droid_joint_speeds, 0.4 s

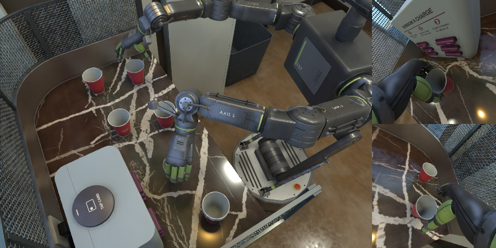R joints 94 27 -74 50 -123 77 -140, 706 -277 1069, 0 0 -100, 95 -32 0, 96, tips 15 -12 123, 21 106 124, 4 106 125, -13 107 122, -28 104 102. L joints 108 15 -110 53 76 -92 94, 659 209 1060, -1 0 -100, -52 -86 0, 68, tips 15 -7 125, 21 -90 125, 4 -90 126, -12 -87 122, -28 -88 109. Torso joints 406. Base. Camera 719 554 1822, -14 -53 -84, -96 27 -1

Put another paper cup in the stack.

[0.00, 0.00, 0.00, -0.01, 0.00, 0.00, 0.00, 0.00, 0.000, 0.000, 0.000, 0.000, 0.000, 0.000, 0.000, 0.000, 0.000, 0.000, 0.000, 0.000, 0.000, 0.000, 0.000, 0.33, -0.01, -0.02, -0.22, 0.17, -0.19, -0.30, 0.47, -0.002, -0.005, -0.003, 0.002, 0.004, -0.001, 0.000, 0.004, 0.000, 0.000, 0.004, 0.000, 0.000, 0.006, 0.000, -0.001, 0.000, 0.000, 0.000]
